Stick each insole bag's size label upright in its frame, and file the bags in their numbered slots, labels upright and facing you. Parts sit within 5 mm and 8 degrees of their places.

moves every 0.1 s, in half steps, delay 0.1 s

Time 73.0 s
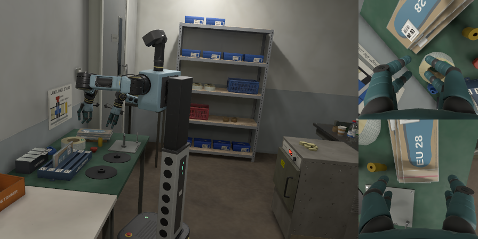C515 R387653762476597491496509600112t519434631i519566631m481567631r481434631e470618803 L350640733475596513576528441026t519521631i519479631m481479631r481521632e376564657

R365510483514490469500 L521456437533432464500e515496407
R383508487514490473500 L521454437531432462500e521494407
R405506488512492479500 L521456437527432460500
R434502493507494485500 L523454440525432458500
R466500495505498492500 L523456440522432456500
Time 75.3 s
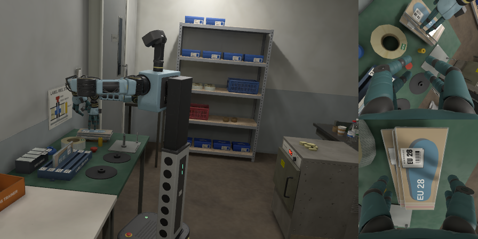C515 R359656759500600501490499599112t519434631i519566631m481567631r481434631e433599781 L361617702515588544573460555026t519521631i519479631m481479631r481521632e393563613

L504498502
hold
hold
R520504506 L509494509500494494500
R539512509 L519490516501488486500
R557524515 L530482526500478478500
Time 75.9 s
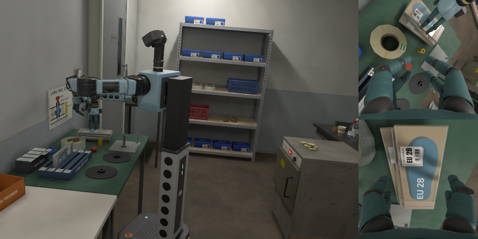C515 R360656759500600501490500599112t519434631i519566631m481567631r481434631e434600782 L361617702515588544573460556026t519521631i519479631m481479631r481521632e393563613

R561534515498502500500 L539478535500472472500e491488513
R549540512 L543474539499468468500
R534542507 L543474539501468466500
R518536501 L540478533500470470500
R508526501t500506500i500495500m500494500r500505500 L532482527500476476500
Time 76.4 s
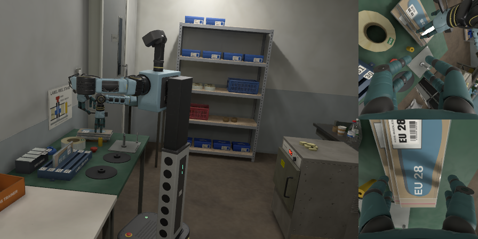C515 R369661761500600500490500600112t519434631i519566631m481567631r481434631e442608789 L367613708522585547555449566026t519521631i519479631m481479631r481521632e391562615

R504516500 L521488518
R502510500t500505500i500495500m500494500r500505500 L513492511501492492500
Rt500505500i500495500m500495500r500505500
Rt500506500i500495500m500495500r500505500 L504498502
Rt500501500i500499500m500497500r500505500 L502500500500500500500
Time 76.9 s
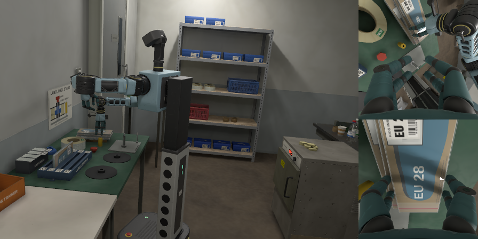C515 R371666761500600500491500600104t519441631i519560631m481560631r481440631e443609788 L372610713527582551538443572026t519521631i519479631m481479631r481521632e390561616

Rt500503501i500496501m500495501r500503501
Rt500506502i500490503m500490503r500507502
R504498502
R504490502i500491502
R504480500r500507502
R506464494496504504500
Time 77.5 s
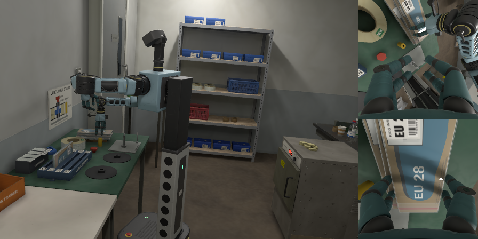C515 R371666761500600500490500600100t519442631i519558632m481558631r481442631e443609789 L372611713527582551538442572026t519521631i519479631m481479631r481521632e390562616

R513450483490506505500
R525436466479514510500e527520516
R536430449469520514500
R550428430457528517500
R559430418448532518500
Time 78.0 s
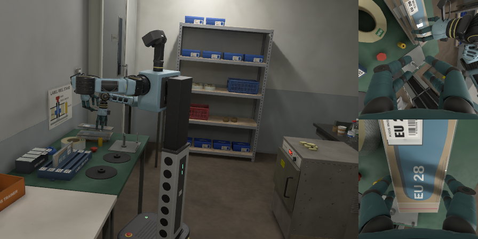C515 R374655755493599488498512599100t519442631i519558632m481558632r481442632e447611792 L372611713527582551538442572026t519521631i519479631m481479631r481521632e390562616

R565434409440536517500
R566436405437536515500e589560485
R568436403435534513500e593560471
R566436401433532511500
R564440405433530509500
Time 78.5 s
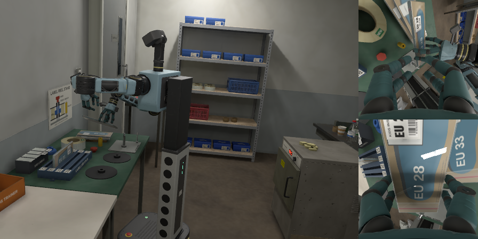C515 R386641735475585453517552584100t519442631i519558631m481558632r481442632e463622791 L372611713527582551538442572026t519521631i519479631m481479631r481521632e390562616

R559444410437526507500
R550452424446522504500
R539462441458516503500
R525476464472510502500
hold
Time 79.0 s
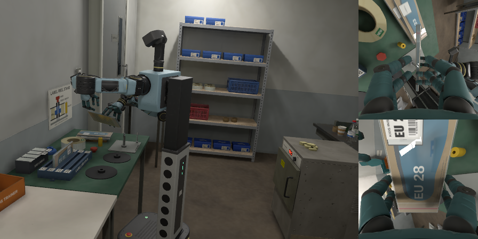C515 R396631720463562431526578556100t519442631i519558631m481558632r481442632e480630784 L372611712527582551538442572026t519521631i519479631m481479631r481521632e390562616

R506494494
hold
hold
hold
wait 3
L507512511
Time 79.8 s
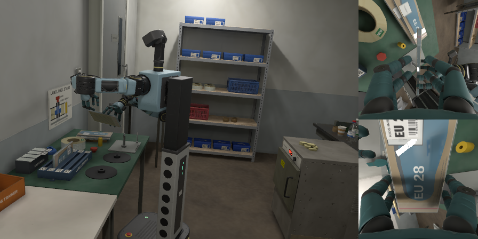C515 R397629717461557428527582550100t519442631i519558631m481558632r481442632e483631782 L372611712527582551538442572026t519521631i519479631m481479631r481521632e390562616

L513526519
L518540529500502502500
L520544532
L518538527
L515530519t500494499i500505500m500504500r500494499
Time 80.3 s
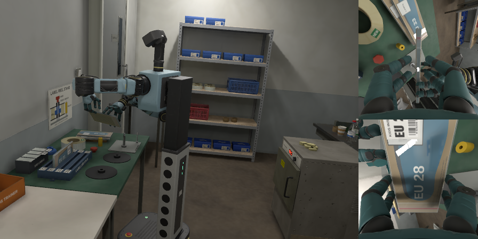C515 R397630717461557428527582551100t519442631i519558631m481558632r481442632e483631782 L374617717527582550539443572026t519521631i519479631m481479631r481521632e388563619

L511518513
L507510509t500495500m500504500r500494500
Lt500496500i500505500m500504500r500495500
L504502502t500496500i500505500m500504500r500496500
Lt500495500m500504500r500495500
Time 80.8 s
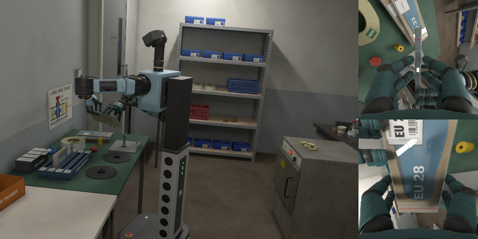C515 R397629717461557428527582550100t519442631i519558631m481558632r481442632e483631782 L375620719527582550539443572015t519515631i519484631m481483631r481515631e387564620

Lt500496500i500505500m500504500r500495500
Lt500501500i500499500m500504500r500495500
Rt500504501i500494501m500494501r500505501 Lt500499500i500501500m500500501r500499500
Rt500501500i500498500m500498500r500502500 Lt500495498i500508497m500506498r500493497
R506496504t500499500i500501500m500501500r500499500 Lt500491497i500514495m500512495r500487494
R511488515t500497500i500503500m500503500r500496500 Lt500489495i500518492m500516492r500483491
R518478529t500495500i500505500m500505500r500495500e509498511 Lm500515493
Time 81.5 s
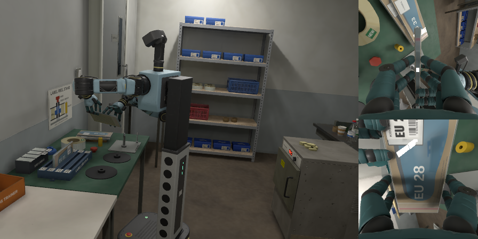C515 R397630717461557428527582550101t519442631i519559631m481559631r481441631e483631782 L375620719527582550539443572008t519511631i519487631m481487631r481511632e387564620

R526464546t500493500i500506500m500506500r500494500 Lr500484492
R530460557502498500500i500504500m500504500 L502498498
R523474564508496501500 L502498480497508508500r500485493
R512498573516494499500 L501498456495518516500
R503522593526490498500e494480554 L502500422492534527500
